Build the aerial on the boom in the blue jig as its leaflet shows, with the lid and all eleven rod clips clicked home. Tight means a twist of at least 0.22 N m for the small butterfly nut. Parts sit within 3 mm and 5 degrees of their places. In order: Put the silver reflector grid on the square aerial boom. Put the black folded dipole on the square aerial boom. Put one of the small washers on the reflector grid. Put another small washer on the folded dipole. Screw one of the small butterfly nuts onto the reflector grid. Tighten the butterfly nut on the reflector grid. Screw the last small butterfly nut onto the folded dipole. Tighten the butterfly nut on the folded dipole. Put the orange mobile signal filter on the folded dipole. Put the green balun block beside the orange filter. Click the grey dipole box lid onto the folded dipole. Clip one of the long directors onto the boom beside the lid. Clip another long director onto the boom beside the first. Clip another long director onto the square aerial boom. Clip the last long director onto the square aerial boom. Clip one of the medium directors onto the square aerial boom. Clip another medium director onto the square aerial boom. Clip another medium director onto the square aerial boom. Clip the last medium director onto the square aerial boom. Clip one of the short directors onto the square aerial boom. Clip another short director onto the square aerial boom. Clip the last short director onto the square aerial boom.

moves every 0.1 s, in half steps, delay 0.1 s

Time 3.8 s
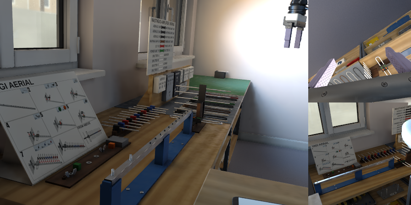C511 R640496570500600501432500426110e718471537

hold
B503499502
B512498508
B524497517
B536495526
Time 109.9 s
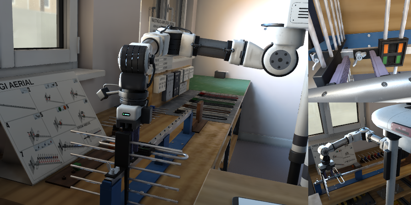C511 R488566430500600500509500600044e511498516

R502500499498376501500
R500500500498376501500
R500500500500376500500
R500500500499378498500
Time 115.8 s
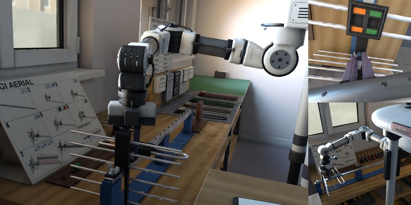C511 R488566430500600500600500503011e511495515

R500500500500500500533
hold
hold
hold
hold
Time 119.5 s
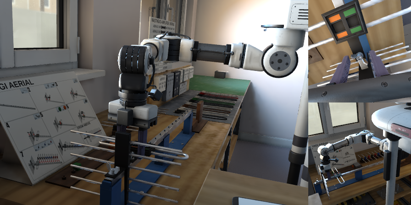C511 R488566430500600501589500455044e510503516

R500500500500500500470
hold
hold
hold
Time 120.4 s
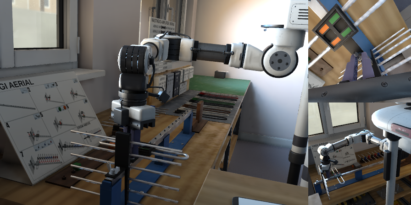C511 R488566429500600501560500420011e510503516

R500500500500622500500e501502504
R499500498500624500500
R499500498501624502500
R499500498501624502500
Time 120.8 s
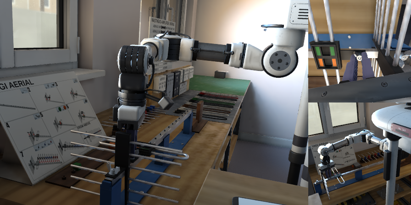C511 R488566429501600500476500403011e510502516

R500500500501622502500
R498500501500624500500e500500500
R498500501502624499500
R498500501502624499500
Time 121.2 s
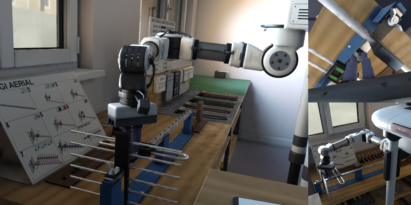C511 R487566429500600499410500457011e510501516

R500500500503624500500
R500500503503624500500e500496500
R500500503503622500500
R498500501501622502500
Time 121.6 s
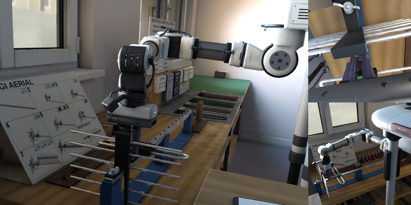C511 R487566429500600499410500543011e510501516

R500500500501624502500
R500500500503624500500
R500500500502624499500e500500500
R501500502501624502500
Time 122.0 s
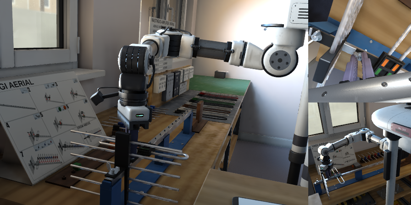C511 R487566429500600500476500597011e510499516

R501500502501624502500
R501500502502622499500
R500500500502624499500
R501500502502624499500
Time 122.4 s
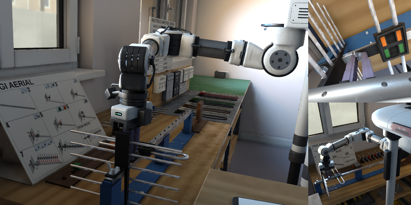C511 R487566429500600500560500580011e511498516

R501500502503624500500
R501500502503614500500e499498496
R500500500501574502500
R500500500500530500500
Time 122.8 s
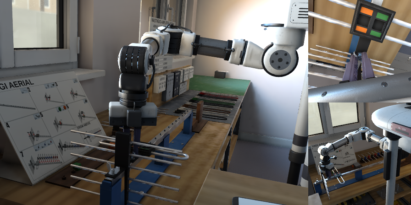C511 R488566429500600500600500509011e511497516

hold
hold
R500500500500500500533
hold
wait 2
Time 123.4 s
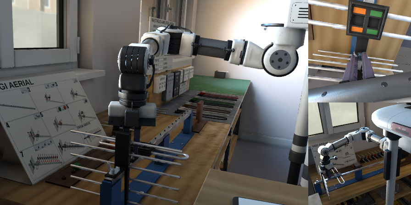C511 R488566429500600500600500503011e511497516

hold
hold
hold
hold
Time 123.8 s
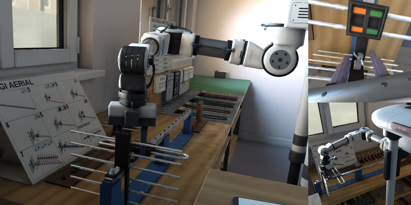C511 R488566429500600500600500503044e511497516

R500500500500492500500
R500500500500450500500
R500500500500404500500
R500500500500382500500
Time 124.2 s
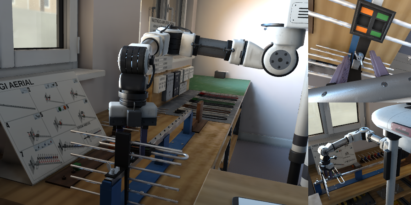C511 R488566429500600500596500526044e511497516

R500500500500378500500
R500500500499376498500
R500500500499376498500
R500500500500376500500
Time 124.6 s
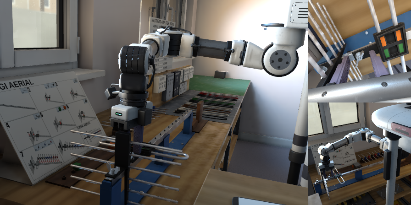C511 R488566430500600500541500591044e510498516

R500500500500376500500
R500500500500378500500
R500500500499378498500
R500500500499376498500
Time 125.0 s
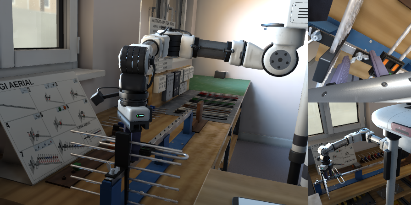C511 R488566429499600500455500589044e510499516

R500500500499376498500
R500500500498376501500
R500500500498378501500
R500500500499378498500
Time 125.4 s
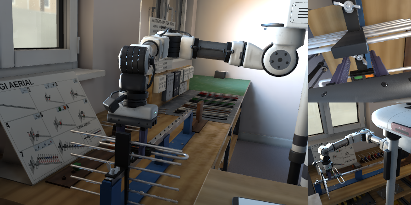C511 R488566430499600500402500521044e510500516

R500500500499376498500
R500500500499376498500
R500500500500376500500
R500500500500376500500
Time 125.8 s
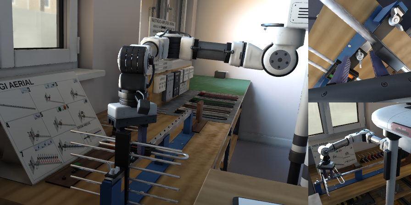C511 R488566430500600499422500437044e510501517

R502500499500376500500
R500500500500378500500e500510500
R500500500499378498500
R500502500499376498500
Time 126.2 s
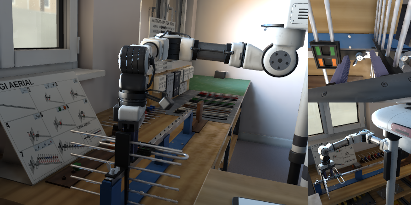C511 R488566429500600500499500400044e510502516

R500500500500376500500
R500500500500376500500
R500500500500386500460
R500500500500426500460
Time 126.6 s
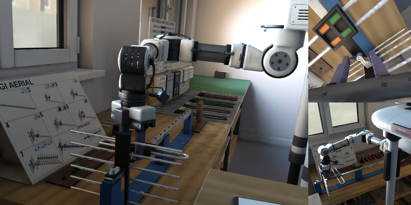C511 R488566430500600500577500436044e510503516

R500500500500470500460
R500500500500496500460
R500500500500502500473
hold
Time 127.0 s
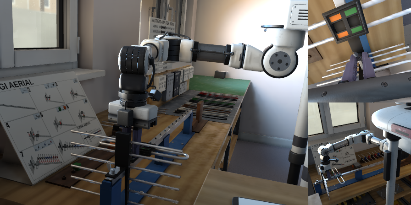C511 R488566430500600500589500455012e510503516

R500500500500500500500
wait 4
R500500500500548500500
R500500500500598500500
R500500500500620500500
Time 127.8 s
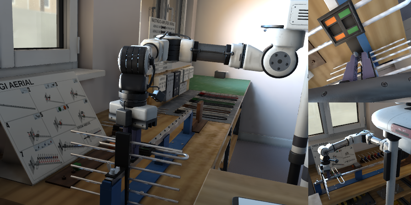C511 R488566429500600500577500436011e510503516

R499500498500620500500
R499500498501620502500
R500500500501620502500
R500500500500622500500
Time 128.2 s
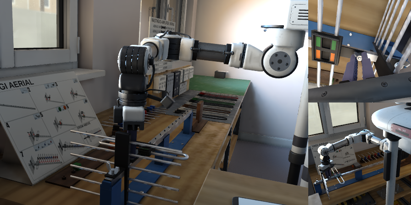C511 R488566429500600500502500400011e510502516

R500500500502622499500
R500500500502622499500e500502500
R500500500503620500500
R498500501501620502500
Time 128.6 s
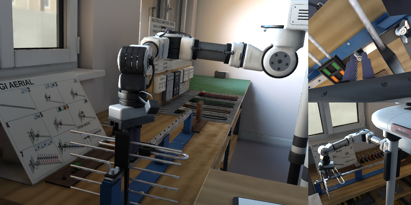C511 R488566429500600499424500435011e510501516

R498500501501620502500
R498500501501622502500
R498500501501622502500
R498500501503622500500
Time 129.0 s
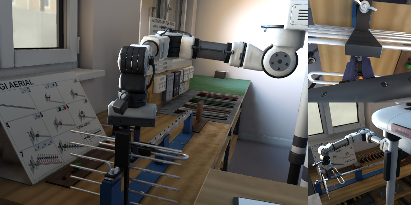C511 R487566429500600499401500516011e510500516

R500500503502620499500
R500500503501620502500
R500500503501622502500e500498500
R500500500501622502500
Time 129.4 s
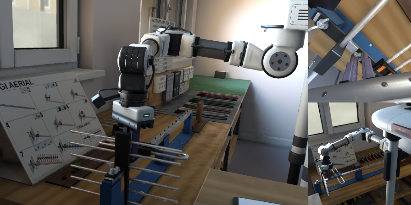C511 R487566429499600500448500586011e511498516

R500500500502616499500
R500500500502594499500
R501500502501568502500
R501500502501556502500
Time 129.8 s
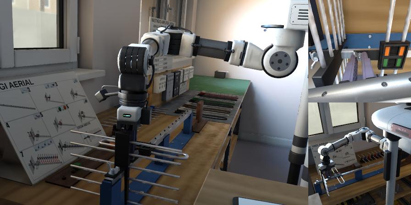C511 R487566429500600500520500598011e511497516

R501500502502552499500
R500500500502552499500
R500500500500552500500
R500500500500554500500
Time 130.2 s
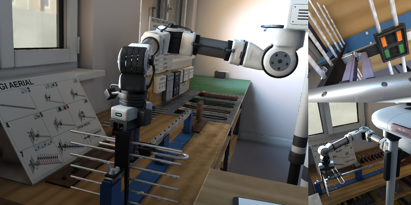C511 R487566429500600500554500584011e511496515

R500500500500550500500
R500500500500534500500
hold
hold
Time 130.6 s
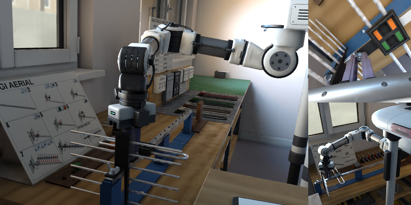C511 R487566429500600500575500566011e511495515

hold
R500500500500502500513
hold
hold
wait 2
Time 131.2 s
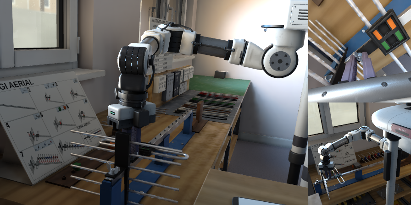C511 R487566429500600500576500566021e511495515

hold
hold
hold
R500480500
R500460503500498500500
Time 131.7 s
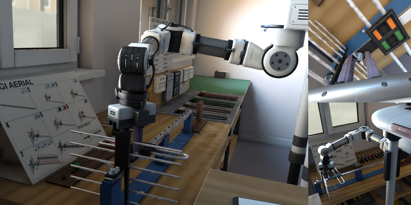C511 R488566429500600500576500565024e511495515

R497452512500492500500
R494460528500480500509
R484470558500458500500
R476482587500438500500
